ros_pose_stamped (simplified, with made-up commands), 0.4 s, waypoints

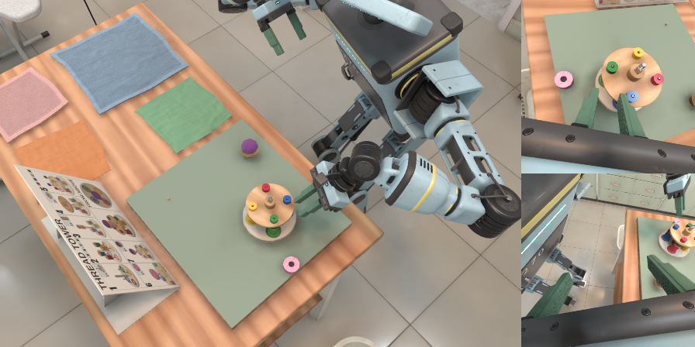R 326 -61 275, -21 74 -64, 83 48 28, 110. L 494 343 152, 63 -13 -76, -19 -98 0, 28. Base. Camera 816 772 1202, -22 -46 -86, -90 43 0
right_pose: {position: {x: 0.3255, y: -0.0610, z: 0.2747}, orientation: {x: -0.404, y: -0.811, z: -0.313, w: 0.283}}
right_gripper: {position: 0.1100}
left_pose: {position: {x: 0.4937, y: 0.3428, z: 0.1525}, orientation: {x: 0.935, y: -0.090, z: 0.342, w: 0.035}}
left_gripper: {position: 0.0281}
base: {forward: 0.0000, left: 0.0000, turn_left: 0.000}

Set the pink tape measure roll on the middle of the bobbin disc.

right_pose: {position: {x: 0.3261, y: -0.0608, z: 0.2745}, orientation: {x: -0.405, y: -0.811, z: -0.313, w: 0.283}}
left_pose: {position: {x: 0.5354, y: 0.4101, z: 0.1143}, orientation: {x: 0.941, y: -0.034, z: 0.336, w: 0.013}}
left_gripper: {position: 0.0619}
